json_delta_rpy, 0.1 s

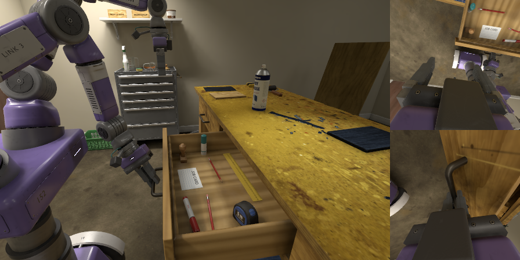R 392 29 800, 52 -26 -81, 84 1 54, 12. L 443 314 1126, 0 0 -100, 0 -100 0, 94. Camera 452 -522 1216, 13 91 -39, 99 -15 -1

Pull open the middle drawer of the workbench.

{"right": {"position": {"x": -14.1, "y": 0.1, "z": 0.0}, "rotation": {"roll": 0.0, "pitch": 0.8, "yaw": 0.2}, "grip": 0.00}}
